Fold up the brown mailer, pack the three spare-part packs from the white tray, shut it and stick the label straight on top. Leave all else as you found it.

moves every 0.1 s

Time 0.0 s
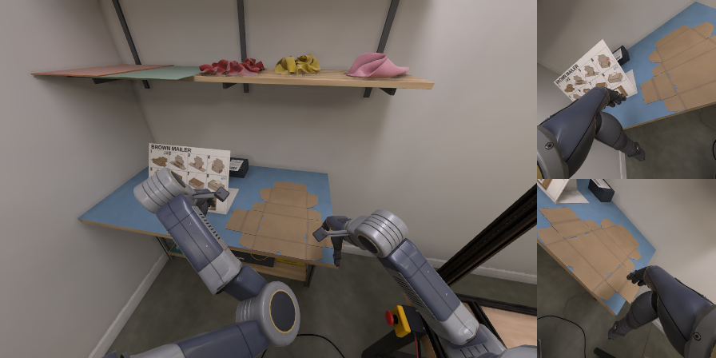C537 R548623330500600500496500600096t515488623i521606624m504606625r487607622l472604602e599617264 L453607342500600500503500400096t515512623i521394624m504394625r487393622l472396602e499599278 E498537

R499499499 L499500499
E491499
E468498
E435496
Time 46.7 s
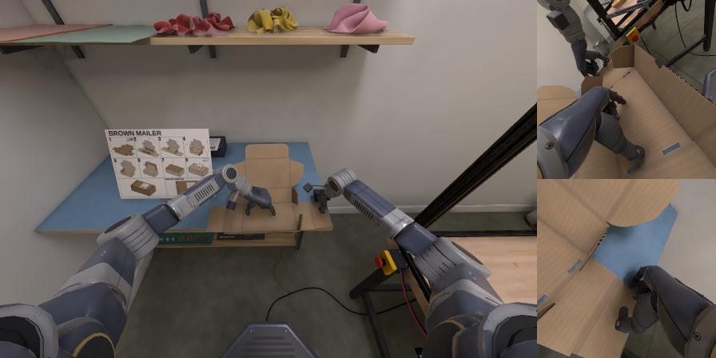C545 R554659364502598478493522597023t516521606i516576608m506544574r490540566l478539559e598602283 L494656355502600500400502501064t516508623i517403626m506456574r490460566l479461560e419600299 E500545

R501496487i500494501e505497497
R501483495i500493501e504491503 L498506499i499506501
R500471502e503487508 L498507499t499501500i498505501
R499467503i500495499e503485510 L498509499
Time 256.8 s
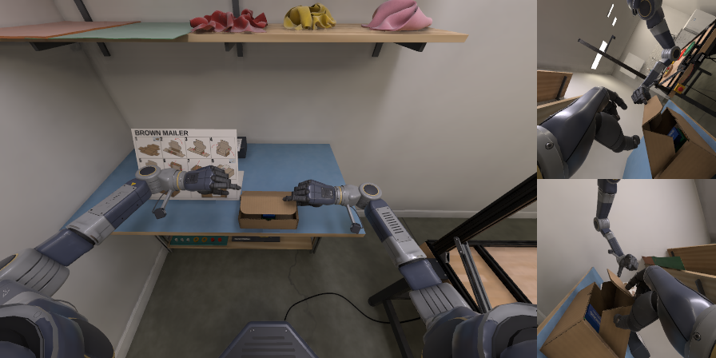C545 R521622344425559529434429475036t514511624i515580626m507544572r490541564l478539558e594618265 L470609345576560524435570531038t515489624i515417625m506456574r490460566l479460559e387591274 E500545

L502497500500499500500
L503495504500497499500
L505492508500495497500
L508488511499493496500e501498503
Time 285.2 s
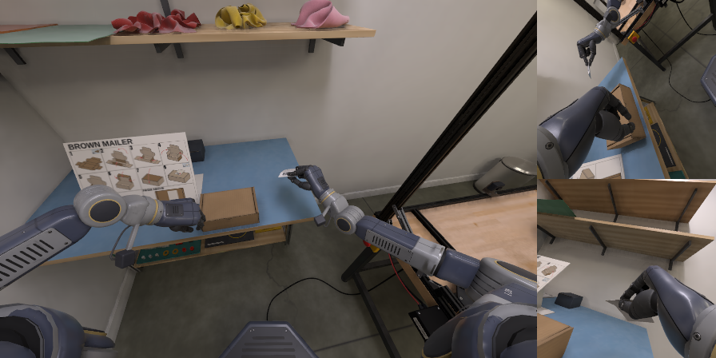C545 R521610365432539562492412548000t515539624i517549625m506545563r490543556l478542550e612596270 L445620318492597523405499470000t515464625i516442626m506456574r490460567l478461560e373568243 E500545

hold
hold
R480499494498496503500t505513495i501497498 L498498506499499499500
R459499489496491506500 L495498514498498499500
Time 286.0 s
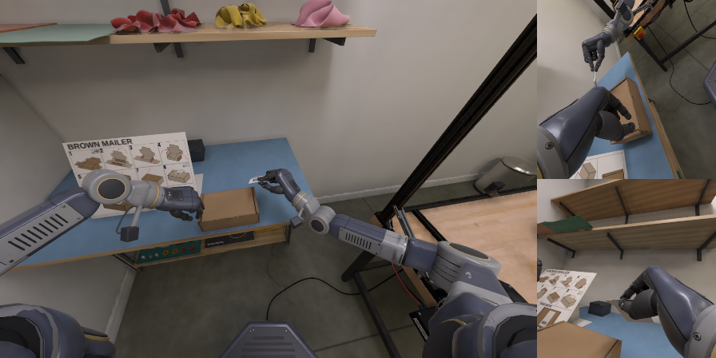C545 R492610357416535543493417555000t516539624i517550625m506545563r490543556l478542550e602600281 L442619328495599516406500466000t515464625i516442626m506456574r490460567l478461560e373568251 E500545

R452499488495490506500e473505524 L495497517497498499500
R452500488495490506500e470504524 L495498518497498499500
R452503489495491507500e467502524 L495498518497498499500
R455507490496492506500 L495498517497498499500
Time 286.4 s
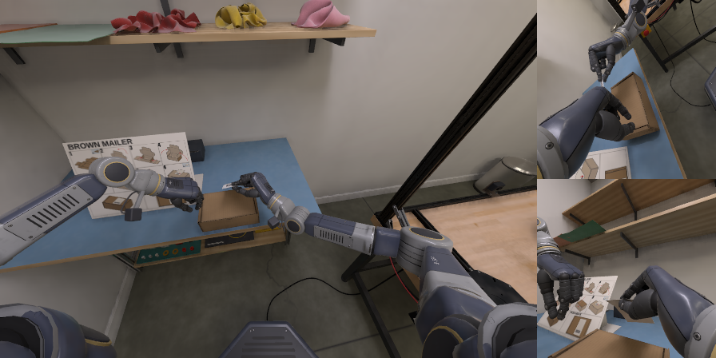C545 R470611352408529527493420560000t516539624i517550625m506545563r490543556l478542550e589602291 L440619336496599511407500464000t515464625i516442626m506456574r490460567l478461560e375568258 E500545

R472517495498494504500 L495498517497498499500
R490526499 L495498517497498498500
R500527496 L495497518497498499500
R503524490 L495497518497498499500e505495517
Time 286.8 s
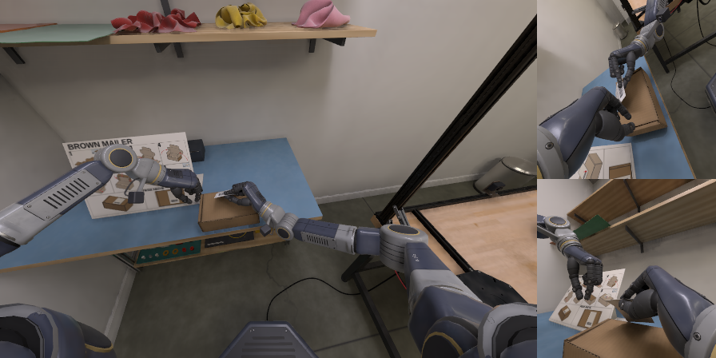C545 R465622351407527523492421561000t516539624i517550625m506545563r490543556l478542550e581604295 L438618344498600506408500461000t515464625i516442626m506456574r490460567l478461560e377569264 E500545

R504521487 L496498517498498499500e505497515
R504520488 L495498517498498499500e506499516
R503520489e497505497 L495498517497498499500
R502518491499500500500 L495498517497498499500
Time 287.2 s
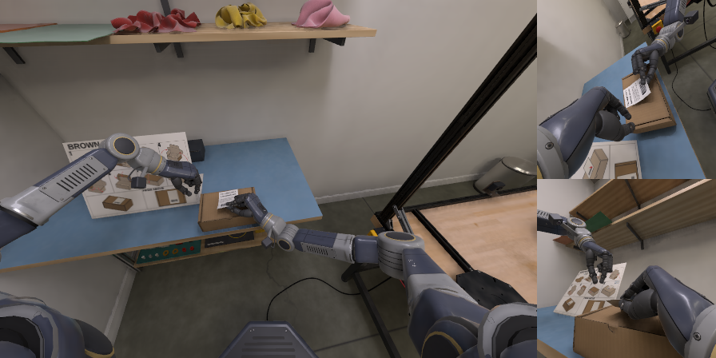C545 R466631346407527523492421561000t516539624i517550625m506545563r490543556l478542550e580608292 L435617352500600501409500458000t515464625i516442626m506456574r490460567l478461560e379567271 E500545

R501510495 L498498510
L500499502500499500500
R501499498
hold
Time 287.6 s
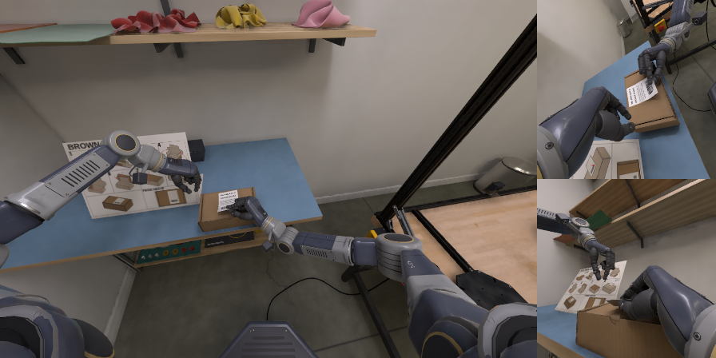C545 R466633345407527523492421561000t516539624i517550625m506545563r490543556l478542550e579609291 L434617353500600500410500457000t515464625i516442626m506456574r490460567l478461560e380567273 E500545

L501499499500500500500
hold
L511503504500504500500
R501500499 L527510513500510500500
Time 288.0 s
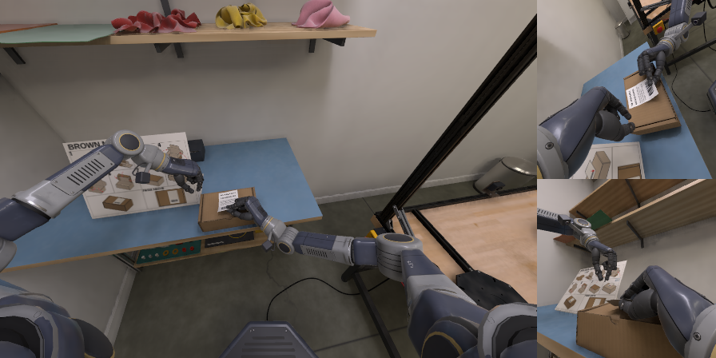C545 R466633345407527523492421561000t516539624i517550625m506545563r490543556l478542550e580609292 L438619355500600500408500461000t515464625i516442626m506457574r490460567l478461560e381568275 E500545

L539515520500514500500
R502500499 L543517523500515500500e531507542
R501500498 L541521519501512500500
L538527512501508501500
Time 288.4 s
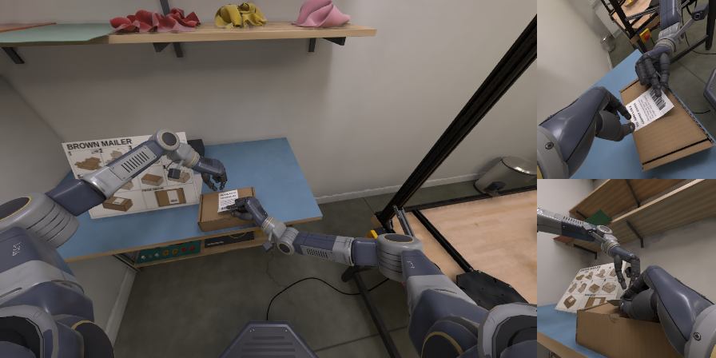C545 R466633345407527523492421561000t516539624i517550625m506545563r490543556l478542550e579609291 L455627364500600500402500480000t515464625i516442626m506457574r490460567l478461560e393572291 E500545

R500499497 L527526505
L512517501501501500500
L502511499
L500509499
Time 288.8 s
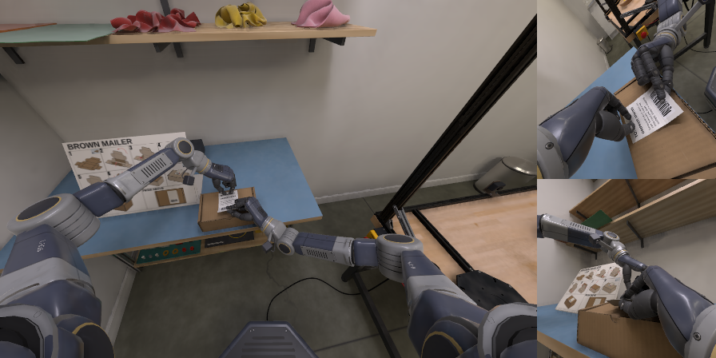C545 R466633345407527523492421561000t516539624i517550625m506545563r490543556l478542550e579609291 L460635365500600500402500482000t515464625i516442626m506457574r490460567l478461560e398577295 E500545

L501507499
hold
L500504499
hold
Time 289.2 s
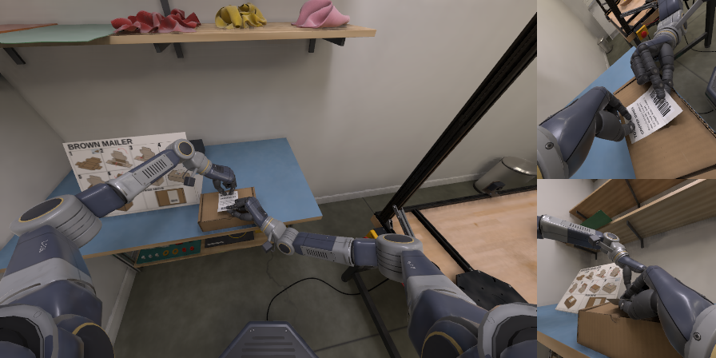C545 R466633345407527523492421561000t516539624i517550625m506545563r490543556l478542550e579609291 L460636365500600501402500482000t515464625i516443626m506457574r490460567l478461560e399578296 E500545

hold
Rt502506498i500498499
R501499500t500499500i500501500 Lt499499499
Rt500499500i500502501
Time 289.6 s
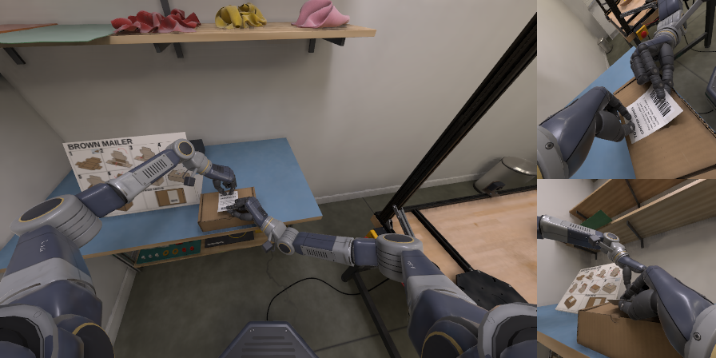C545 R466633345407527523492421561000t515538624i517549625m506545563r490543556l478542550e579609291 L460636365500600501402500482000t515464624i516444625m506457574r490460567l478461560e399578296 E500545

Rt500498500i499503501 Li499498500
R500499499t500497500i499505502
Rt500492500i498511501m500499503r500499502l500499501
Rt500488500i499512500m500499507r500500504l501498505 Lt500501501i499497501
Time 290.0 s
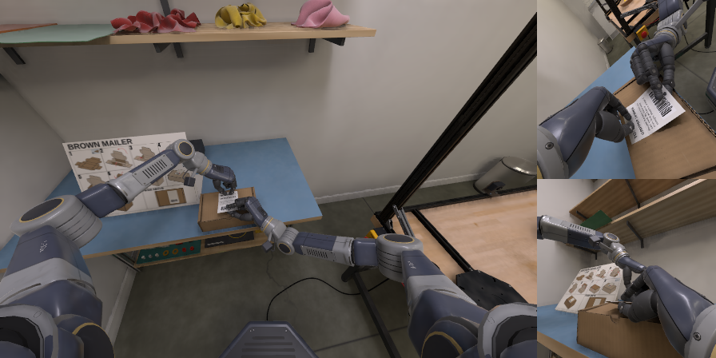C545 R466633345407527523492421561002t515532624i516555627m506544564r490542557l478541551e579609291 L460636365501600501402501482000t515463624i516444625m506456574r490460567l478461560e399578295 E500545

Rt500488500i498511500m500498507r500499504l500499504 Lt501499500i500501500r500500499l500500499
Rt501491500i499506499m500500503r500497504l501498504 Lt501494498i501506498m500500497r500500497l501500498
R501500498t502492500i500502499m500500502r500498504l500499504 Lt502490497i502510497l501500497
Rm500500502r500498504l501499504 Lt501493498i501507498m500500497r500500497
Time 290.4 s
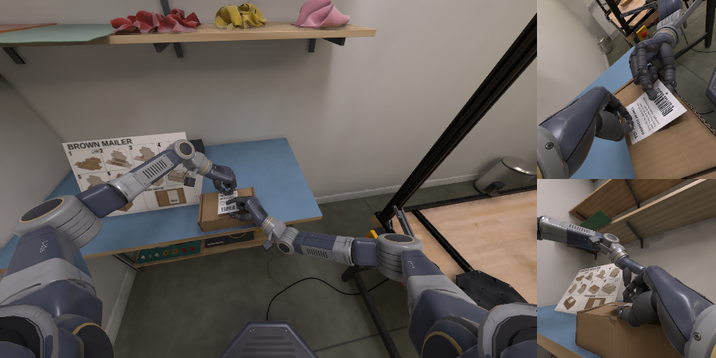C545 R466632345407527524493421561011t515527623i515563626m506544570r490540563l478539557e579609291 L461636365501600501402501482000t516459623i517448624m506456572r490460564l479461558e399578295 E500545

Rm500499504r500500502 Lt500496499m500500497r500500497l501500497
R500501497m500500502r500500502 Lt500498499i500502499m500500497r500500497
R500500497m500500502l500500501 L499502499t500499500i500501500m500500497r500500497l500500498
Rt501493501r500500502 Lt500501500i500499500m500500497r500499498l500499498
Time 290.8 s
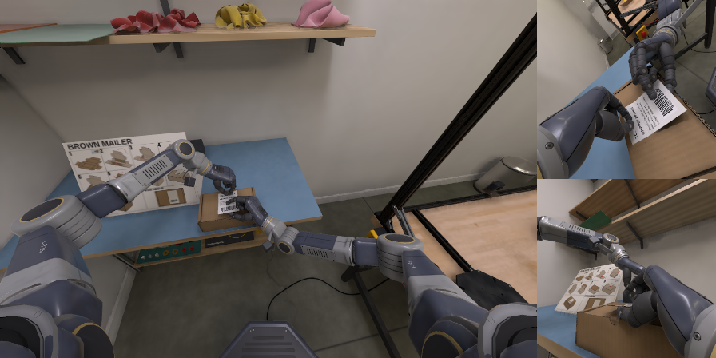C545 R466632345407527524493421561012t515525623i516563625m506543573r490540565l479539559e580609291 L461636365500600501402501482000t515459623i517448624m506456568r490460560l479461555e399578295 E500545

Lt500501501i500498501l500499499
Rt501494501 Lt500502501m500500501r500499501l500499500
Rt501495501 Li499497501l500500502
Lm500500503r500500502
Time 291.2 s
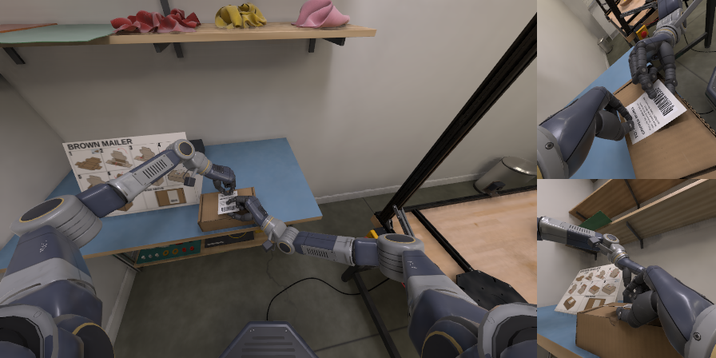C545 R466632345407527523492421561014t516524624i516563625m506543574r490540566l479539559e580609291 L460636365500600501402500482000t516460623i517447624m506456569r490459561l479460555e399578295 E500545

R500502497t501496501 Lr500500502l500501502
R503501494t499498501 Lt500503501m500500502
R504500491t498499501 Li500497501m500500502r499500502l500501502
R505499489t498500501
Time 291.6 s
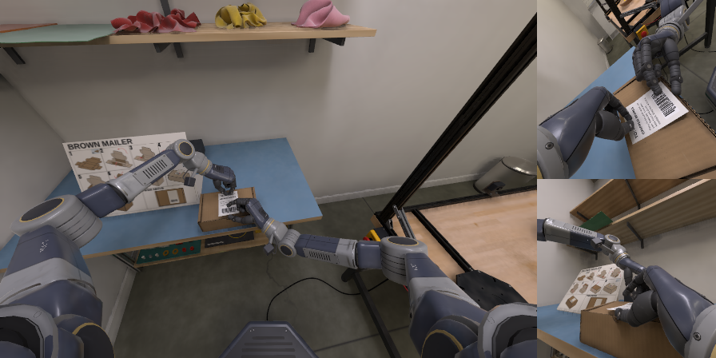C545 R467632342407527523492421561016t516522625i516563625m506543574r490540566l479539559e581610290 L460636365500600501402500482000t516460623i517447624m506456571r490459563l478461557e399578296 E500545

R506498488t499502500
R508497486t500506499 Li499497501m500500501r500500501
R511496484t500508499
R512495483t500507499e515497492
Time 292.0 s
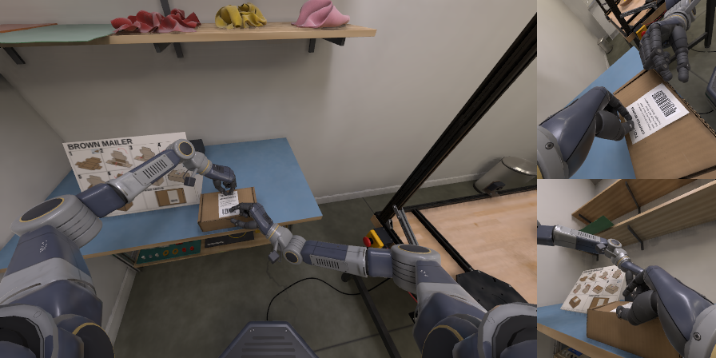C545 R471631336407527524492421561010t515528625i516563625m506543574r490540566l479539559e586611285 L460636365500600501402500482000t516460623i517447624m506456572r490459564l478461558e399578296 E500545

R511495484 L500503497
R508496490 L501503491e496498497
R506497494 L502503484
R505498496 L502503481
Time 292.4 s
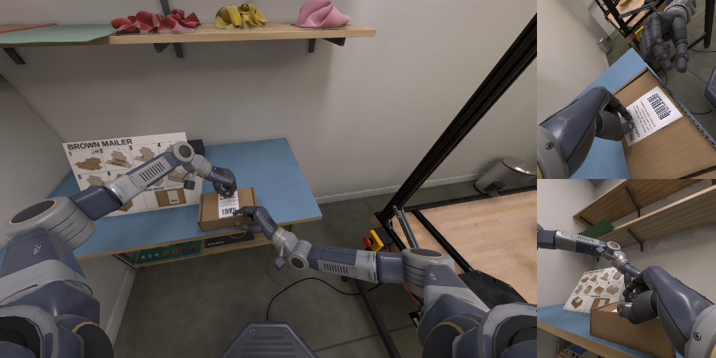C545 R474630332407527523492421561007t515531624i516563625m506543574r490540566l479539559e591610282 L461636361500600501402500482000t515461624i516446625m506456572r490459564l478461558e397577294 E500545

R504497496 L503503481
R504497496 L503503481
R505498497 L503503481
R505498497 L503504481
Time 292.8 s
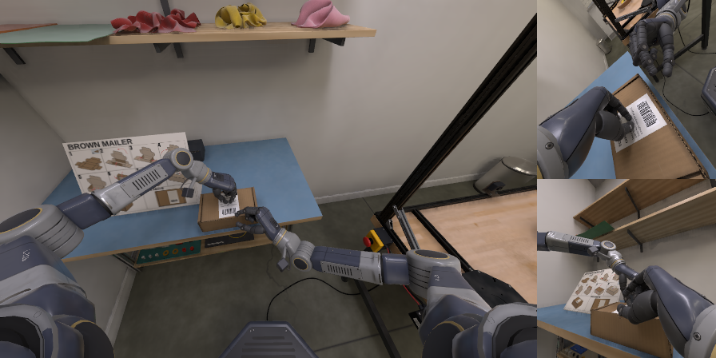C545 R476629331407527523492421561007t515531624i516563625m506543574r490540566l479539559e593609281 L462636354500600501402500482000t515462624i516445625m506456572r490459564l478461558e393578290 E500545

R505498496 L503503482e494500493
R505498496 L503503481e494497494
R505497496 L503503481
R504497496 L503502481
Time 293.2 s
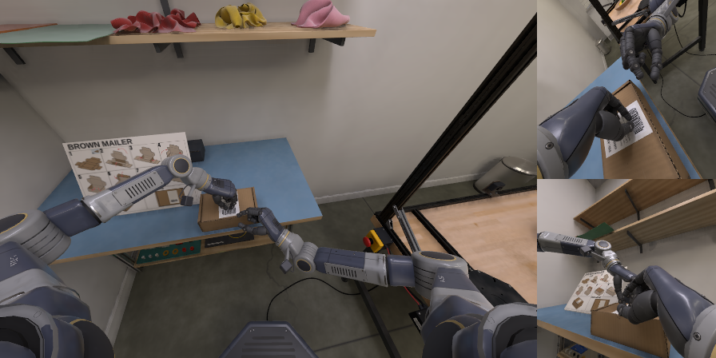C545 R478628329407527523492421561007t515531624i516563625m506543574r490540566l479539559e595608280 L464636347500600501402500482000t515462624i516445625m506456572r490459564l478461558e389577286 E500545

R504498497 L503502484
L502502490
hold
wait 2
Lt500503500i499496500m500500501l501500501
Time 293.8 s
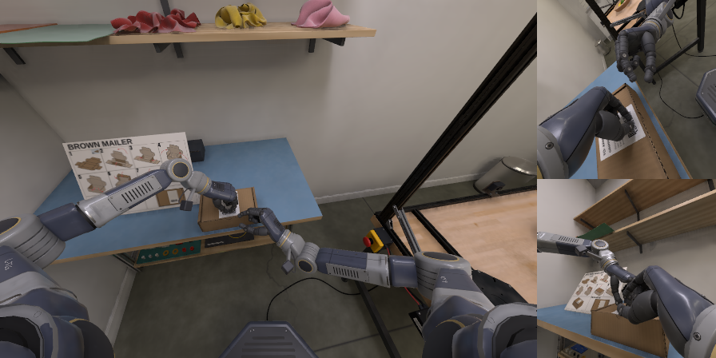C545 R479628329407527523492421561007t515531624i516563625m506543574r490540566l479539559e596608279 L464637345500600501402500482000t515462624i516445625m506456572r490459564l478461558e388578284 E500545

Lt500511501i499489501r500500501
Lt501517501i499483501m500500502r500500502
Lt500518501i499482501l500500501
Lt500516500i499484500
